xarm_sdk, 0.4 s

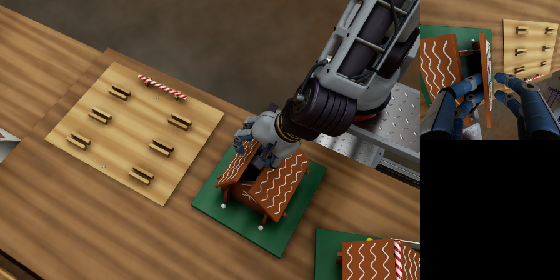R 645 -143 157, -1 -41 -91, -6 -91 41, 18, tips 18 -17 146, 18 16 146, -18 16 146, -18 -17 146. Base. Camera 1021 -18 878, -42 -26 -87, -50 87 -1
arm.set_servo_cartesian([644.8, -143.0, 157.1, 155.9, -0.8, -3.1])
arm.set_gripper_position(120)
arm.move_thumb(18.2, -17.5, 146.0)
arm.move_index(18.4, 16.3, 146.3)
arm.move_middle(-18.4, 15.9, 145.7)
arm.move_ring(-18.4, -16.5, 145.8)
base.move(0.0, 0.0, 0.0)

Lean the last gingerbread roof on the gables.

arm.set_servo_cartesian([645.3, -137.1, 158.9, 155.9, -0.8, -3.1])
arm.set_gripper_position(54)
arm.move_thumb(18.2, -12.2, 144.6)
arm.move_index(18.4, 8.9, 143.8)
arm.move_middle(-18.4, 8.9, 144.0)
arm.move_ring(-18.4, -9.8, 144.0)
base.move(0.0, 0.2, 0.0)
